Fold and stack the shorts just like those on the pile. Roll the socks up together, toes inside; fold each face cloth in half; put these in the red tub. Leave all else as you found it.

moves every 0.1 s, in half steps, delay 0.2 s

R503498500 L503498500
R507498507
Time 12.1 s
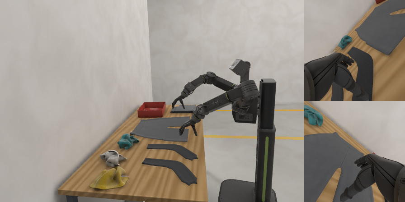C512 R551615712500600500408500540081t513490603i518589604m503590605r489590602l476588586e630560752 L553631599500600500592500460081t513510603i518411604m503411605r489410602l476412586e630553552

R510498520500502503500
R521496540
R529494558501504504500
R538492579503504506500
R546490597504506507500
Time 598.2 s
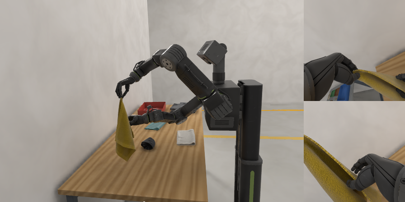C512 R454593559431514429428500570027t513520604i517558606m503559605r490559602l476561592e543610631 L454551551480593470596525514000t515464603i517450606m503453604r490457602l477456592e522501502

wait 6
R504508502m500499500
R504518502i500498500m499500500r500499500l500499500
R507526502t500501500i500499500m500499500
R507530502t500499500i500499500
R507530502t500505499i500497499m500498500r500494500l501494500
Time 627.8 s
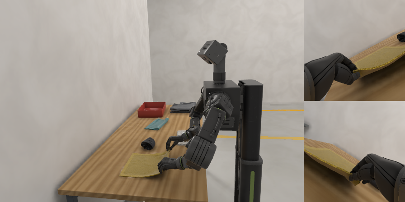C512 R517647577446583483416448513000t511533606i516545606m503543608r489539602l477540592e579612655 L504647519460582541585550483000t516464602i517450606m503453604r490457602l477456592e535583434

hold
hold
R503500503 L500500500
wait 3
L501498499500500503500
hold
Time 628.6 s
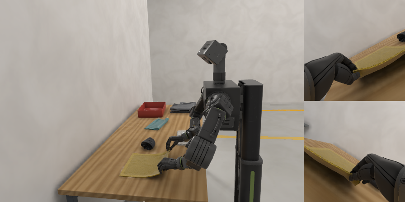C512 R517647578446583483416448513000t511533606i516545606m503543608r489539602l477540592e579612655 L504647519460582541585550483000t516464602i517450606m503453604r490457602l477456592e535583434

hold
L501498501500500500500
R500498500
R496494501500500497500 L497494503500500497500
R491490502500500494500e499500501 L491492502497502494500
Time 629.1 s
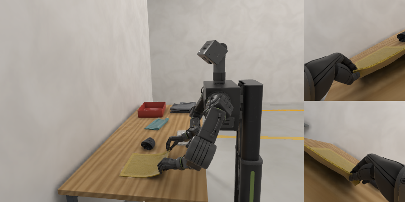C512 R517647578446583483416448513000t511533606i516545606m503543608r489539602l477540592e579612655 L504647519459582541584551483000t516464602i517450606m503453604r490457602l477456592e535583434

R483486505502498490500e497496503 L483488505495502491500
R474482507501498486500e493494504 L474484507495504488500
R466476510501496483500 L467478511494504484500
R459472511499496479500 L461474511494506481500
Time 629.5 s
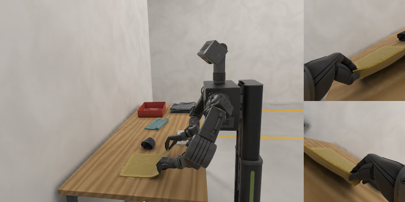C512 R515645578450585483413452512000t511533606i516545606m503543608r489539602l477540592e578612656 L502646520463584540586547481000t516464603i517450606m503453604r490457602l477456592e535581434

R454470512499494479500 L457472512492506480500
R451470512500494476500 L454472512492506480500
R451472512500494476500 L454474512492506480500
R449472512500496476500 L453476514491506478500
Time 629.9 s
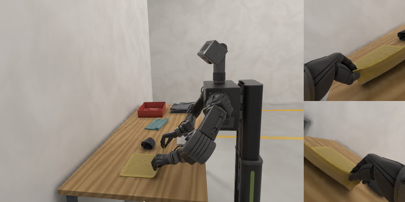C512 R508641580461590481408462510000t511533606i516545606m503543608r489539602l477540592e573608657 L495642521473589537590537477000t516464603i517450606m503453604r490457602l477456592e533576433

R449474512501496475500e442460505 L451476512491508478500
R447476511500494473500e439452507 L451478512491508476500
R447476511500494470500e439450505 L451478512490508474500
R447478511500494470500e442452502 L451478512490508471500
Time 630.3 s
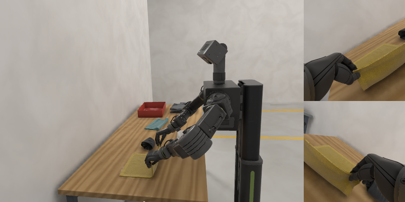C512 R500638582474595481403475507000t511533606i516545606m503543608r489539602l477540592e564602658 L488639523485593534593525472000t516464603i517450606m503453604r490457602l477456592e530572435

R446478512498494469500 L449480512490508471500
R446482512498494469500 L449482512490508471500
R444488510498494469500 L449486512490508471500e446446542
R444492510500494470500 L449492512488508473500e444448549
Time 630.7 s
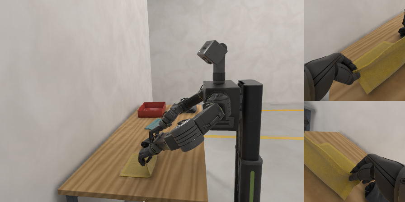C512 R492635583491598480400492504000t511533606i516545606m503543608r489539602l477540592e556595658 L480637524501596529594509467000t516465603i517450606m503454604r490457602l477456592e523566439

R444500510498494472500 L447498511490508474500
R444504510498494474500 L447504511491508476500e453472552
R447512511498494474500 L450510511491506476500e457490551
R447516511500494476500 L450514511491506478500e458506552
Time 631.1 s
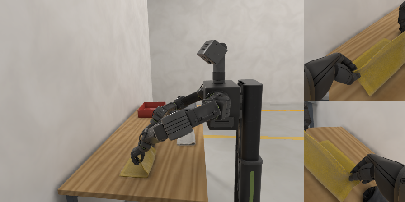C512 R483635585508598480400508500000t511533606i516545606m503543608r489539602l477540592e549591655 L472636526517596523592493462000t516465603i517450606m503454604r490457602l477456592e515558446

R449518509500494476500 L451518512491506478500
R450522511500496476500 L454520512491508478500
R450524511500496476500 L456524511492508477500
R451528509500496476500 L456524511492508477500
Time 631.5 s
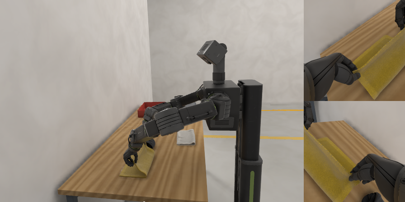C512 R475638586522596480402522497000t511533606i516545606m503543608r489539602l477540592e542590650 L465639527529594517589479460000t516465603i517451605m503454604r490457602l477456592e509559454

R454528509499496479500 L457526512492506480500
R456532508498496480500 L459528511494506481500
R459534508499496482500 L463530510494504484500
R461538508501496483500 L464534508494504484500
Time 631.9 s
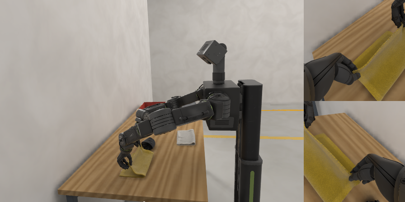C512 R468643588534592480406534495000t511533606i516544606m503543608r489539602l477540592e536590643 L458643529541590512584467458000t516465603i517451605m503454604r490457602l477456592e504562463

R463540507501496483500 L467536509494504484500
R466540507501496486500 L469538507495504486500
R470538506499496487500 L473536506493504487500
R476534506500498489500 L479532506496504490500
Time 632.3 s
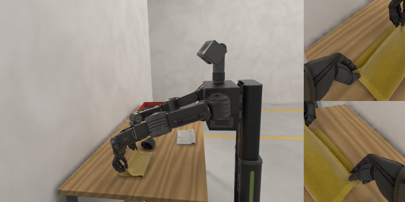C512 R461649589544588481410543493000t511533606i516544606m503543608r489539602l477540592e530590634 L452649530549587508580458457000t516465603i517451605m503454604r490457602l477456592e500569472

R483528505500498492500 L486524505496504493500
R490520504500500494500 L491518505497502494500
R496512501500500497500
hold
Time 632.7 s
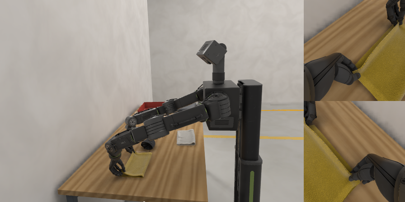C512 R458654590549585481413548491000t511533606i516544606m503543608r489539602l477540592e527591626 L449654530554584505577453456000t516465603i517451605m503454604r490457602l477456592e499574479

hold
hold
hold
hold
hold
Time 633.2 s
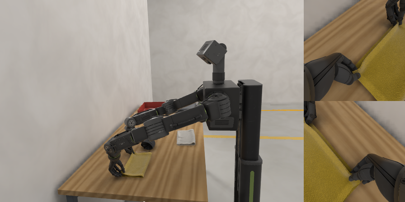C512 R457655590549585481413549492000t511533606i516544606m503543608r489539602l477540592e526591624 L448654531555584505576452456000t516465603i517451605m503454604r490457602l477456592e499575480

R504498502
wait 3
R501498501 L500500500
R499498501 L497500500
R499500501500498500500 L496502501499502499500
R497500500t503524492 L496502501t498490496
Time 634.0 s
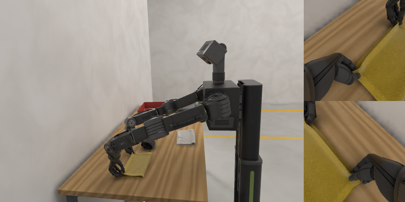C512 R457655590549585481413549492000t511533606i516544606m503543608r489539602l477540592e526591624 L448654531555584505576452456000t516465603i517451605m503454604r490457602l477456592e499575481

R499498501t503518494i501491497m501494496r500502500l499503500 Lt498493498i500507498m500501500r500499500l500498500
Rt502511497i501494498m500497497l500503500 L500498500t497501500i501501499m500497501r499494500l500495500
R501494501t501499498i502503499m500506499r500505499l499510500 L501494501t496507501i501498500m500495501r500492500l500494500
R501494501t501504498i501499499m500498497r500503500l500503500 Lt496507501l500495500
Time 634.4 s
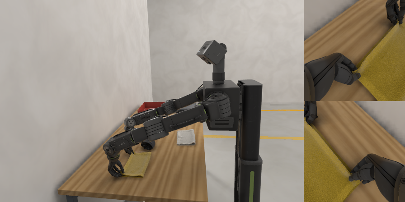C512 R457655590550585481413549491000t512533606i517545606m503543608r489539602l477541592e526590623 L447655531555583504576452456001t516466603i517451605m503453604r490456602l477455592e498576482

R501494501t501500498i501503499m501504498r500507500l500506500 L501492501t497510501i500494500m500494500r500493500l500494500
R501494501t501501498i500500499m500501499r500504500l500502500 Lt499505500i500497500m500497500r500497500l500495500
R501494501t501495498i500506499m500508499r500508500l500506500 L501494501t500506500i500494500m500495500r500494500l500493500
R503494500t501497498i500503499m500503500r500504500l500503500 L501494501t500502500i500498500m500498500r500497500l500496500
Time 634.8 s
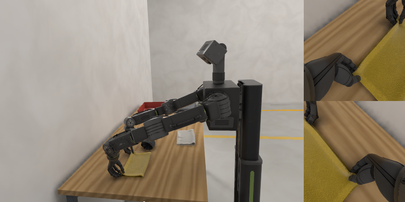C512 R456654590550585481413549491002t512532605i518547605m503546605r489545602l477547592e525590622 L447654531555583504576452456014t512474604i518448605m503447605r490448602l477448592e498576482

R503494500t501492499i500508499m500507500r500508500l500506500 L501494501t500506500i500494500m500494500r500494500l500493500
R503494500t500495501i500504501m500504501r500505500l500505500 L501492501t500503500i500498500m500497500r500497500l500497500
R501494501t500491501i500509501m500509500r500509500l500509500 Lt500506500i500494500m500493500r500494500l500493500
R500492500t499495501i500505501m500505500r500505500 L500492500t500502500i500498500m500498500r500498500l500498500
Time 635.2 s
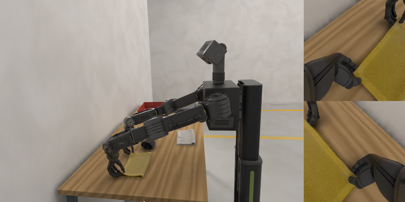C512 R456654590550585481413549491013t513527603i518552604m503552605r489552602l477553592e525590622 L447654531555583504576452456023t512479604i518443605m503443605r490442602l477441592e498575483

R499486501501502504500t500491501i500508500m500509500r500509500l500509500 L497486500501498504500t500505500i500495500m500495500r500495500l500495500
R496478504501504510500t500498500i500501500m500502500r500502500l500503500 L494478500501496510500t501503500i500498500m500498500r500498500l500498500
R494472505502506514500t500494500i500506500m500506500r500506500l500506500 L492472500502494514500t501505500i500496500m500496500r500496500l500496500e498474483
R494468505502506517500t500498500i500502500m500501500r500502500l500502500 L489470500502494517500t500502500
